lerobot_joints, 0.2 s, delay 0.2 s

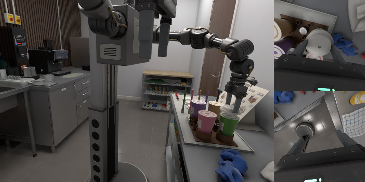R joints -9 125 11 117 -73 30 127, 371 -514 460, 0 0 -100, 0 -100 0, 110. L joints 89 -13 -122 36 -70 25 -22, 636 27 202, 0 0 -100, 25 -97 0, 79. Torso joints 899. Base. Camera 462 -822 463, -37 89 -27, 92 39 5
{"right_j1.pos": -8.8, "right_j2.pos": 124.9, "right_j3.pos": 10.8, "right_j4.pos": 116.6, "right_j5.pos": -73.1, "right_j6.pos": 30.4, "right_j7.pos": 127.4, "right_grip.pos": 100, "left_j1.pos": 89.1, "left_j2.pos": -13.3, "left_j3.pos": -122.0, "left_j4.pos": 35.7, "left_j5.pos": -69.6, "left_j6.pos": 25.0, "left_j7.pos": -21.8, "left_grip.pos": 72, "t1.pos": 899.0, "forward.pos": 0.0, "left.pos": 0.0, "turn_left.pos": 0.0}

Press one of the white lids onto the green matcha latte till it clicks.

{"right_j1.pos": -8.7, "right_j2.pos": 124.8, "right_j3.pos": 10.7, "right_j4.pos": 116.4, "right_j5.pos": -73.1, "right_j6.pos": 30.4, "right_j7.pos": 127.1, "right_grip.pos": 100, "left_j1.pos": 88.2, "left_j2.pos": -13.8, "left_j3.pos": -123.0, "left_j4.pos": 34.3, "left_j5.pos": -68.8, "left_j6.pos": 25.2, "left_j7.pos": -22.0, "left_grip.pos": 63, "t1.pos": 899.0, "forward.pos": 0.0, "left.pos": 0.0, "turn_left.pos": 0.0}
